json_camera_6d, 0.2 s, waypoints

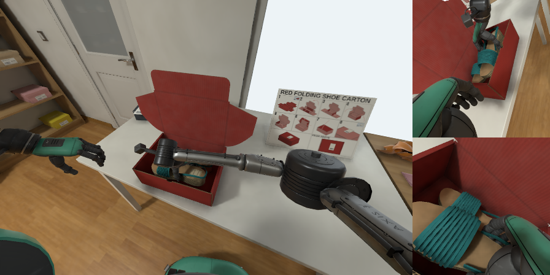R -98 139 565, -4 81 58, 27 -55 79, 57, tips 15 15 124, 21 88 125, 4 86 125, -12 83 122, -27 82 109. L -403 101 475, 8 70 71, -91 34 -22, 66, tips 14 -6 124, 21 -87 125, 4 -87 125, -13 -88 121, -28 -89 109. Base. Head 7 39. Camera 1358, -1 -73 -69
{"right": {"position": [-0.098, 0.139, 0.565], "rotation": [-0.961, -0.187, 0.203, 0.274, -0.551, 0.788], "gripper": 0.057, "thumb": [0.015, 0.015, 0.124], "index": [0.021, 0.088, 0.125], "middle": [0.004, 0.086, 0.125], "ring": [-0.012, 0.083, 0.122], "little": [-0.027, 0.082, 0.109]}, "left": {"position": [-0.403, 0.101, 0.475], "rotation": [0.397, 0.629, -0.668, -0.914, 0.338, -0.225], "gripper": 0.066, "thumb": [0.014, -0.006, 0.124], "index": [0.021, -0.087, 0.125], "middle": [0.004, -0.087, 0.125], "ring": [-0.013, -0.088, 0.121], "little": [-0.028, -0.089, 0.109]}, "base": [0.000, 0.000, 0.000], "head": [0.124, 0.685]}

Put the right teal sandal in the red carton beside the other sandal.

{"right": {"position": [-0.098, 0.164, 0.589], "rotation": [-0.961, -0.190, 0.201, 0.274, -0.553, 0.787], "gripper": 0.042, "thumb": [0.018, 0.049, 0.115], "index": [0.021, 0.068, 0.124], "middle": [0.004, 0.073, 0.123], "ring": [-0.012, 0.078, 0.121], "little": [-0.027, 0.082, 0.109]}, "left": {"position": [-0.403, 0.101, 0.474], "rotation": [0.397, 0.630, -0.668, -0.914, 0.338, -0.225], "gripper": 0.066, "thumb": [0.014, -0.006, 0.124], "index": [0.021, -0.087, 0.125], "middle": [0.004, -0.087, 0.125], "ring": [-0.013, -0.088, 0.121], "little": [-0.028, -0.090, 0.109]}, "base": [0.000, 0.000, 0.000], "head": [0.124, 0.685]}
